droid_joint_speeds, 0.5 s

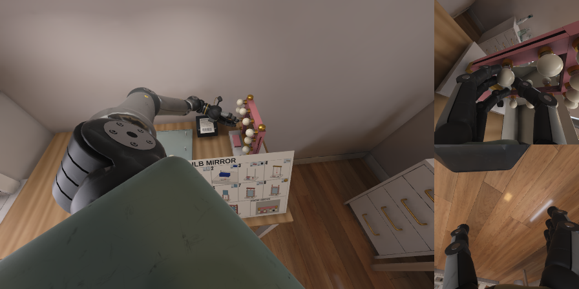R joints 10 25 -115 39 -2 -18 111, 92 -351 411, 0 -12 -99, 100 4 -1, 126, tips 0 -79 143, 23 77 145, 0 78 144, -23 78 145. L joints 44 61 -89 46 25 68 -131, 585 466 904, 53 -80 -29, -23 -47 85, 22, tips 0 18 144, 23 -17 147, 0 -22 147, -23 2 143. Torso joints 808. Base. Head 49 53. Camera 102 57 1526, 40 45 -80, 75 -66 0

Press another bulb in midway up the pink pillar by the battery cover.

[0.00, 0.00, 0.00, 0.00, 0.00, 0.00, 0.00, 0.00, 0.000, 0.000, 0.000, 0.000, 0.000, 0.000, 0.000, 0.000, 0.000, 0.000, 0.000, 0.000, 0.02, -0.02, -0.02, -0.01, -0.01, -0.01, 0.00, 0.94, 0.000, 0.000, 0.000, 0.000, 0.000, 0.000, 0.000, 0.000, 0.000, 0.000, 0.000, 0.000, 0.000, 0.000, 0.000, 0.000, 0.00, 0.00]
